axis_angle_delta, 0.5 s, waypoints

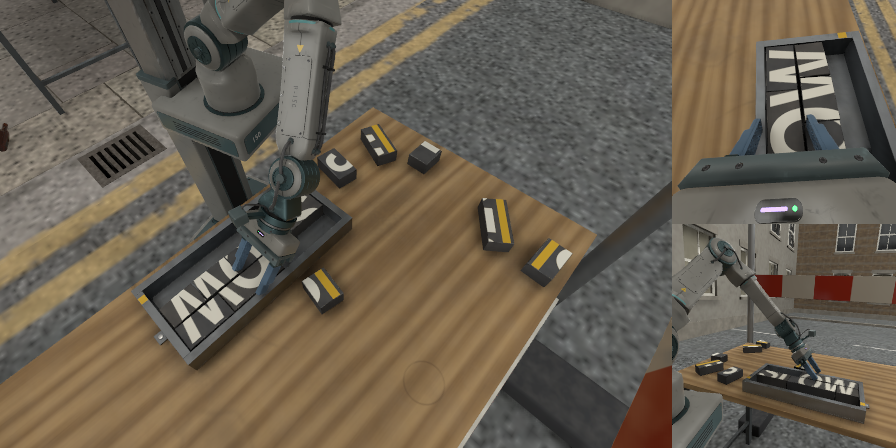R 409 -414 62, -17 -63 -76, -96 27 0, 64. Base. Camera 715 -597 698, -28 48 -83, 88 47 -2

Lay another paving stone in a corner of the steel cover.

position: 0.0 0.6 2.2; gripper: 6.5
base: 0.0 0.0 0.0
